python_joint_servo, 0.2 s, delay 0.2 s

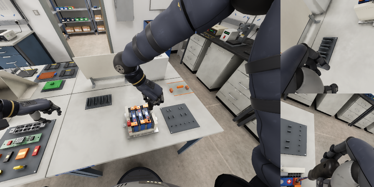R joints 136 -6 -136 100 138 -86 173, 412 -73 305, 1 -1 -100, -30 -96 1, 25, tips 15 23 124, 24 64 126, 6 64 125, -10 43 56, -22 41 51. L joints 110 105 -112 122 97 -56 -21, 388 401 242, 0 0 -100, -82 57 0, 19, tips 15 -23 125, 16 -70 125, 6 -43 74, -10 -40 66, -21 -39 59. Torso joints 864. Base. Camera 127 -3 674, 67 -4 -74, -5 -100 0
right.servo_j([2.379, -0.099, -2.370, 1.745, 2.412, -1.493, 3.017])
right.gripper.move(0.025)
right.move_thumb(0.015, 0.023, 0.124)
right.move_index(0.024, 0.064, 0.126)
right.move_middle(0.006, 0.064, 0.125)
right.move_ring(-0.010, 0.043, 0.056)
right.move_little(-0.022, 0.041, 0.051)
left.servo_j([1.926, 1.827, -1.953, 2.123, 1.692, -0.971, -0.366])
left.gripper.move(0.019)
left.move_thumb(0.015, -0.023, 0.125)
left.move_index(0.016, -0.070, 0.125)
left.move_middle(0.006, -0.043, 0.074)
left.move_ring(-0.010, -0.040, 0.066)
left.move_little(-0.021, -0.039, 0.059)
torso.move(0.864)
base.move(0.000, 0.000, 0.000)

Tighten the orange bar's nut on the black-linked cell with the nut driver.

right.servo_j([2.393, -0.126, -2.400, 1.724, 2.470, -1.480, 3.015])
right.gripper.move(0.010)
right.move_thumb(0.019, 0.044, 0.119)
right.move_index(0.022, 0.051, 0.122)
right.move_middle(0.005, 0.057, 0.123)
right.move_ring(-0.011, 0.042, 0.057)
right.move_little(-0.021, 0.041, 0.051)
left.servo_j([1.927, 1.831, -1.953, 2.121, 1.697, -0.971, -0.373])
left.move_thumb(0.016, -0.023, 0.125)
left.move_index(0.015, -0.070, 0.125)
left.move_middle(0.006, -0.044, 0.074)
